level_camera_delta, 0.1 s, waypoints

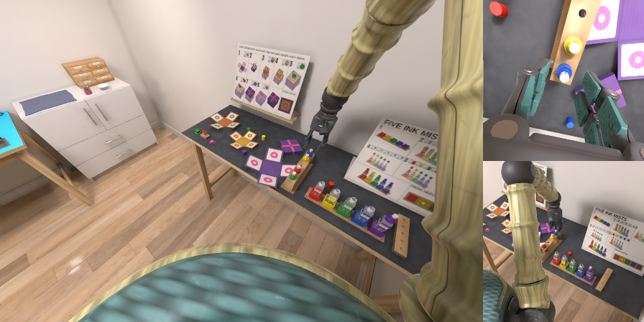R 333 486 563, 0 100 1, -78 0 62, 46. Camera 623, 0 73 69, 100 0 0

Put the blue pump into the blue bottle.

R500504500500501500500
